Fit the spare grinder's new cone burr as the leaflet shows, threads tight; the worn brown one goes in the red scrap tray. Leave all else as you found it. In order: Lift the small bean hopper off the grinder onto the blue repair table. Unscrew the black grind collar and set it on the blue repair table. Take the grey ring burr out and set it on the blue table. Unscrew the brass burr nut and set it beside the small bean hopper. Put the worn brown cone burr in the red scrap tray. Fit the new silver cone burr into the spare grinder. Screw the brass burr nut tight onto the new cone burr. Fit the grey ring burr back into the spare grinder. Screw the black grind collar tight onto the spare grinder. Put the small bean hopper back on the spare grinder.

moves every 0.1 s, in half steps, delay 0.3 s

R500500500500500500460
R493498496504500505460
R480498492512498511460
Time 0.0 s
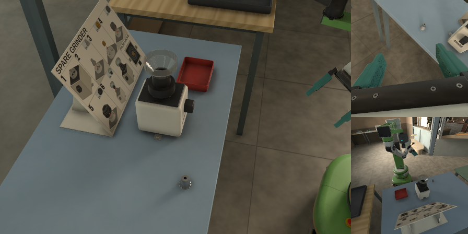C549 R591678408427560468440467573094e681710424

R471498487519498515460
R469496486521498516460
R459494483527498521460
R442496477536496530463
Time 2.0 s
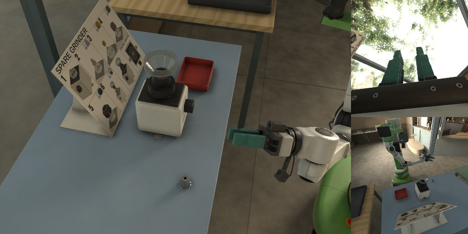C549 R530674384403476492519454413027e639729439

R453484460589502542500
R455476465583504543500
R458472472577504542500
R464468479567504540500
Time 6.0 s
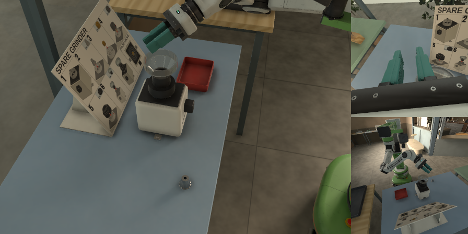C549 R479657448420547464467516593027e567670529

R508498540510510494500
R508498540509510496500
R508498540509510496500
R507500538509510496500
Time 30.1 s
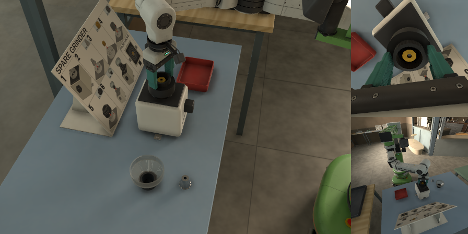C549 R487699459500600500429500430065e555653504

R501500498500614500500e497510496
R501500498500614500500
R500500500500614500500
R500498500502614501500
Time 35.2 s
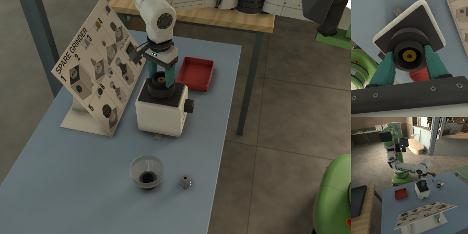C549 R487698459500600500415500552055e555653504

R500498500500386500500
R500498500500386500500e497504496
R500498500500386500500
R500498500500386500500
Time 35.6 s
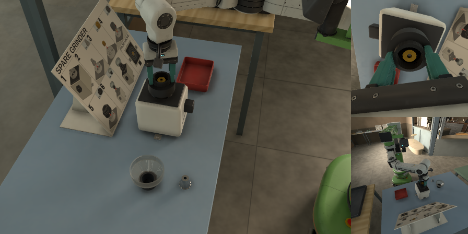C549 R487698459500600500401500484055e555653504

R500498500500386500500
R500498500500386500500
R500498500500392500510
R500498500500430500500
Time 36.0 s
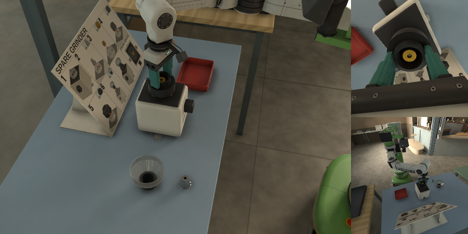C549 R487698459500600500444500417055e555653504

hold
R500498500500496500500
hold
hold
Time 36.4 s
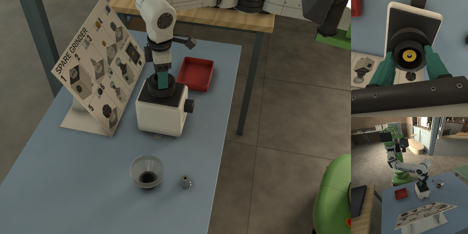C549 R487698459500600500521500402055e555652504

hold
hold
R500500500500542500500
R500500500500586500500
R500500500500606500500
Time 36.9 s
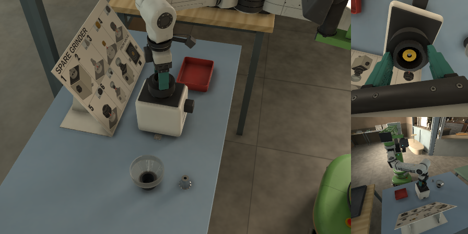C549 R487698459500600500523500403065e555652504

R502498501500606500500
R502498501500608500500
R500500500500608500500e500508500
R500500500500608500500
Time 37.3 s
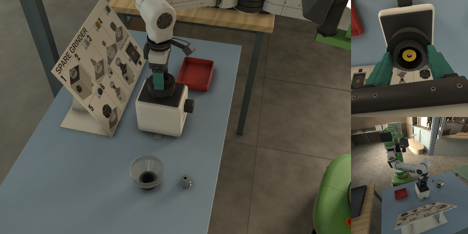C549 R487698459500600500475500403065e555652504

R501500498500606500500
R500498500500606500500
R500498500500608500500
R500498500500608500500
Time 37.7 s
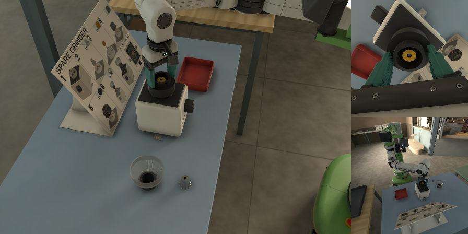C549 R487698459500600500414500448065e555653504

R502500501500606500500
R502500501500606500500
R500500500500608500500
R500498500500608500500
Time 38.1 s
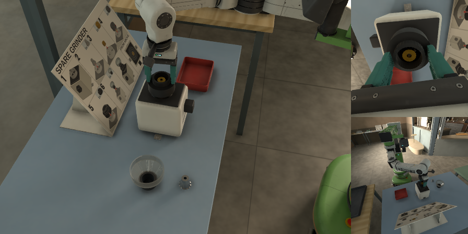C549 R487698459500600500402500522065e555653504

R500498500502608501500e499510497
R500498500502608501500
R501500498500600500500
R501498498500564500500
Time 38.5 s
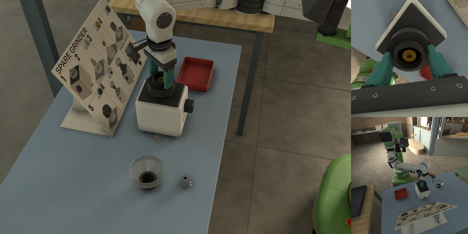C549 R487698459500600500445500584065e555653504

R500500500
R500500500500504500500
R500500500500500500478
hold
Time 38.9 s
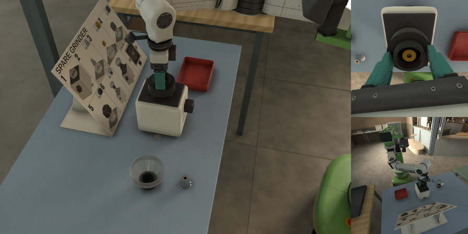C549 R487698459500600500508500600065e555655504

hold
hold
hold
hold
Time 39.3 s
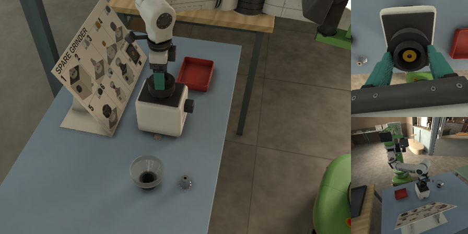C549 R487698459500600500510500600063e555655504

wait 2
R502498501500456500500
R502498501500410500500
R502498501500390500500
R502498501500388500500
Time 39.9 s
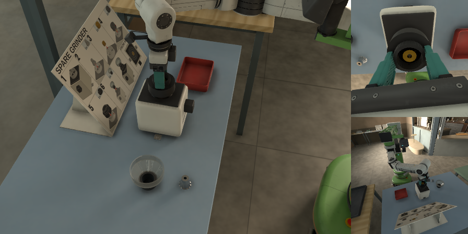C549 R487698459500600500509500600055e555655504

R502498501500388500500
R502498501498386499500
R502498501498386499500
R502498501500388500500
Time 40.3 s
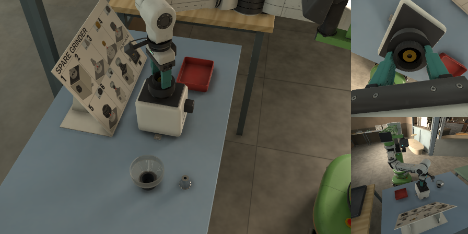C549 R487698459500600500443500582055e555654504

R500498500500390500500
R499498502501388498500
R499498502501388498500
R499496502501388498500
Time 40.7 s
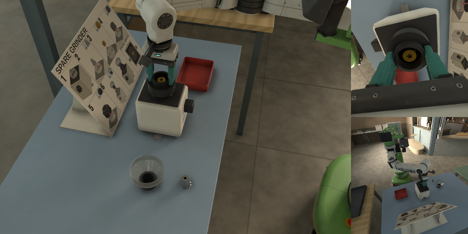C549 R487698458500600500401500516055e555653504

R499496502501388498500
R500496500501388498500
R500496500500388500500
R500496500500396500500
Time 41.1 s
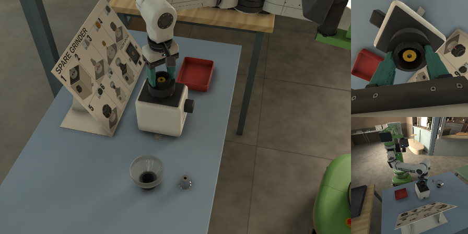C549 R487698459500600500420500440055e555652504

R499496502500434500500
R500498500500474500500
hold
hold
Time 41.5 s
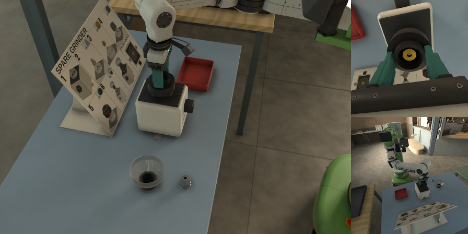C549 R487698459500600500477500403055e555652504

hold
R502482501
R502464501
R500448500
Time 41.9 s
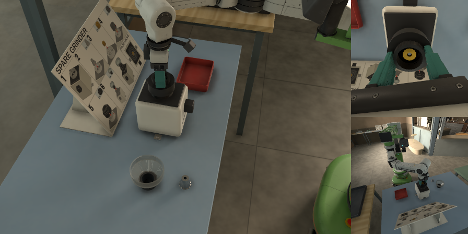C549 R487697459500600500497500400055e555651504

R501444503500502500500
R502442522500512500500
R506452546500522500500
R509476577500532500500e517498558
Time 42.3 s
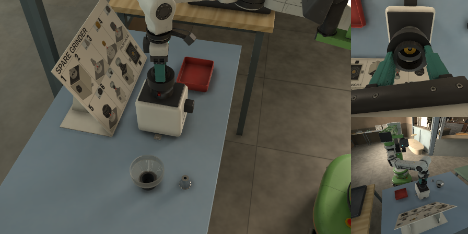C549 R487690459500600500497500400055e555648503

R512504599500536500500
R512526608500538500500
R513534606500538500500
R512540603500540500500
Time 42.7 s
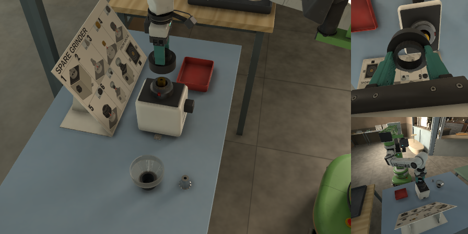C549 R488682467500600500483500401055e557644508

R512544603500540500500
R511548600500538500500
R511550600501538498500
R512552599500538500500
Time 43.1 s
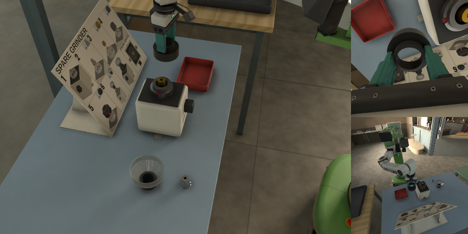C549 R491689490500600500456500410055e563649525

R511554596500538500500
R511554596500538500500
R509556595500538500500
R511558596500538500500
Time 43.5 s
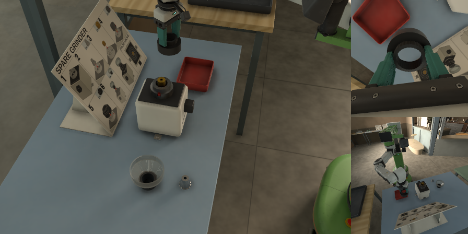C549 R493701513500600500431500428055e570654537

R511562591500538500500
R511564591502540501500
R510566589502540501500
R509568582500536500500
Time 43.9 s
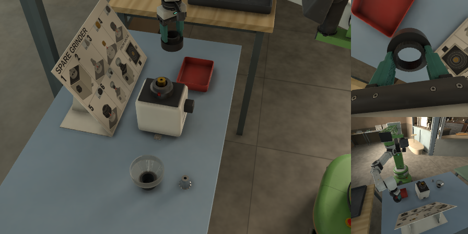C549 R495713533501600500414500450055e576661545

R509570570500534500500
R506564544502524501500
R501554519502512501500
R500540504
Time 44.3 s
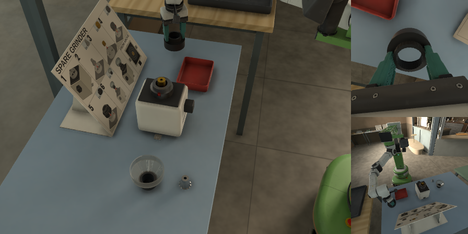C549 R497727550501600499403500475055e580667548

R500530500500502500517
R500516500
hold
hold
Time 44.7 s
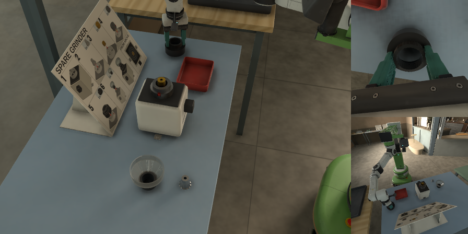C549 R498738555500600500401500483055e580673548

hold
hold
hold
hold
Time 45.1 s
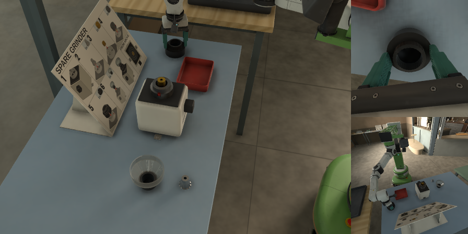C549 R498740555500600500401500484072e580674547

R501474498
R499450493500504504500e510486514
R495432466498520512500
R490428436494534520500
R488426415492542523500
R487430408490544524500
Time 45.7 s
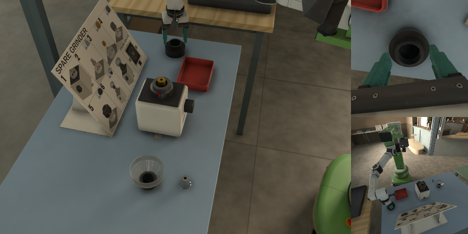C549 R498735554499600500401499485072e581672549

R487432403487546525500
R487434403484546526500
R486436400483544525500
R486438400481542524500e494502495
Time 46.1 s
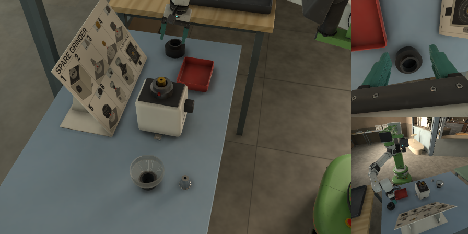C549 R495718536481598498403482517072e586670554

R487438399477542522500
R487442399475542523500
R486444396475542523500
R486446396475540523500
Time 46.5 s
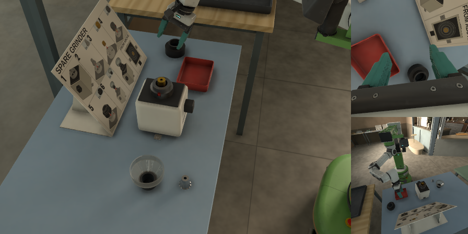C549 R492705515463593495418470548072e587668555

R488450392472538524500
R488454392470538523500
R487462390467536521500e460510456
R487470387467534521500e458520451
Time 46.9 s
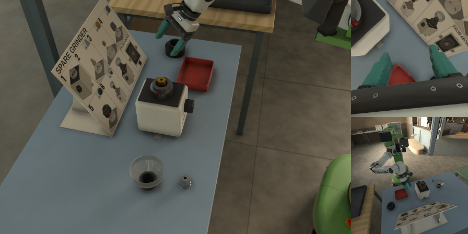C549 R489694494446584492441469575072e582667551

R487496390464532522500
R489518400464532522500
R493548431468526517500
R495562461475520514500
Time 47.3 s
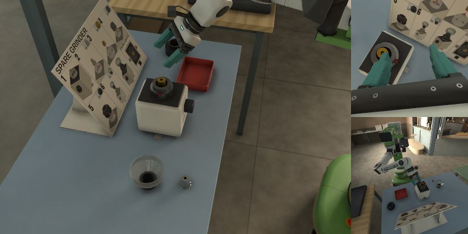C549 R487687471432572489467482593072e574669543

R498558487485510508500
R499544497
R501522503
hold
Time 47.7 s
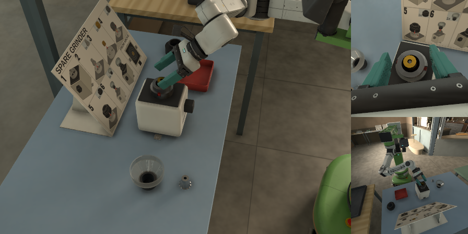C549 R485697458422561488484499599072e571681535

hold
R500500500
hold
hold
R500500500500500500474
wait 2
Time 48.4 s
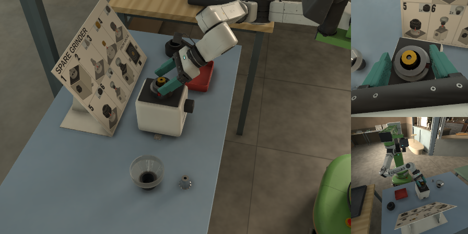C549 R485701458422561487484500599072e573685535

hold
hold
hold
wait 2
R500496500500500500490
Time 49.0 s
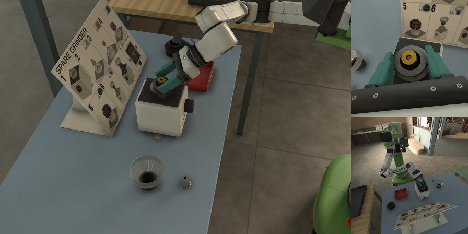C549 R485701458422561487484500599058e573685535

R500484500
R500468500
R503454499
R502448501
R502444501
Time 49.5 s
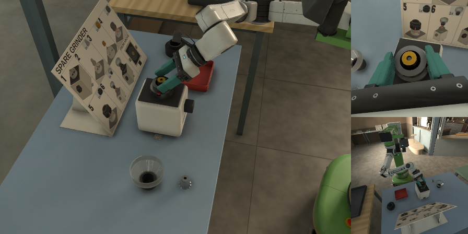C549 R485700458422561487484500599058e572685535

R500442504
R496442521501504503500
R491450543501506503500
R485478571500508500500
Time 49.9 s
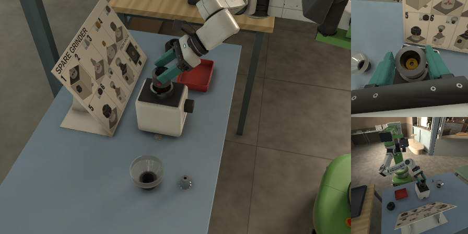C549 R485691458422561487484500599058e571679535

R480510591500510500500
R480538595500510500500
R482556586499510502500
R485572576500510500500
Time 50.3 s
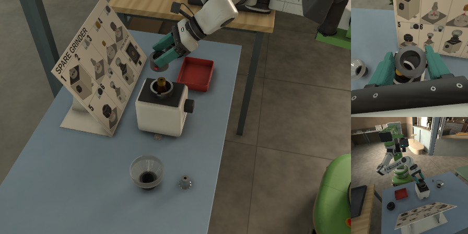C549 R484682467421561491488500599058e572674538

R486584565500510500500
R490590554500510500500
R493596544500510500500
R494598533500510500500
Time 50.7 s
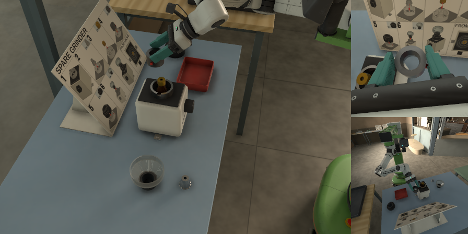C549 R479695486420561497496500600058e580682545

R496600525500510500500
R499598515500510500500
R499594511500508500500
R500576504
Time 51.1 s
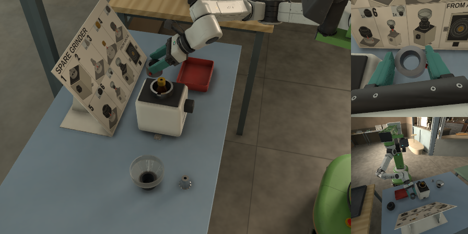C549 R477713494421561502502500600058e586693546

R502556501502502501500
R502538501502502501500
R502528501500502500514
hold
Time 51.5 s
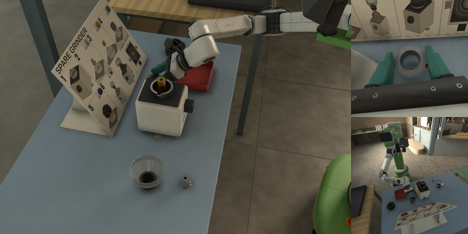C549 R477732497421561506508500600058e590704543

R501504498
R501500498
hold
hold
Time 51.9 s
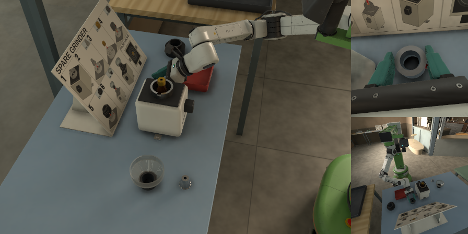C549 R477739497421561507509500600058e591707542

hold
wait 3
Re494482511
Re487458520
Re481442524
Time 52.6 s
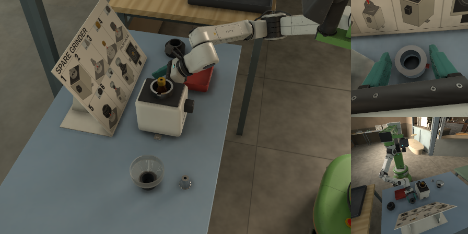C549 R477739497421561507509500600072e591707542

Re480436521
Re479434518
Re479434514
Re479438510
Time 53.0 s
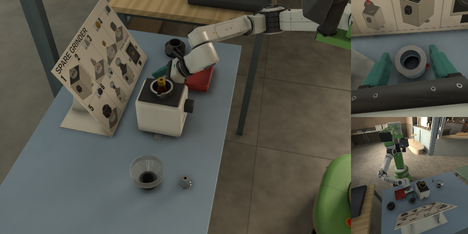C549 R477739497421560507509500600072e589701545

Re486456506
hold
hold
hold
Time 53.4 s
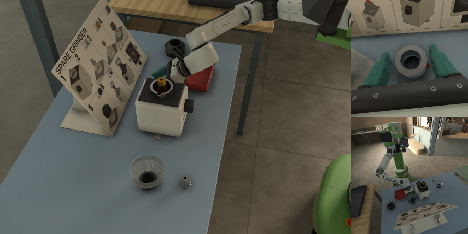C549 R477739497421560507509500600072e585687548

R500476500499500497500
R500454500499498493500
R503440499497498480500
R505442498496500469500
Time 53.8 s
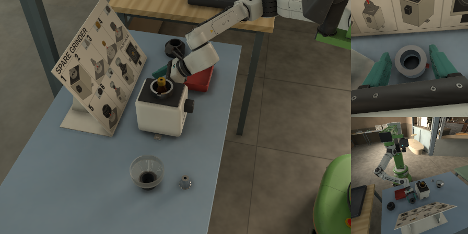C549 R477739497421561507509500600072e584685548

R508438497494500463500
R508438497493498461500
R509436496493500461500
R508436493493504461468
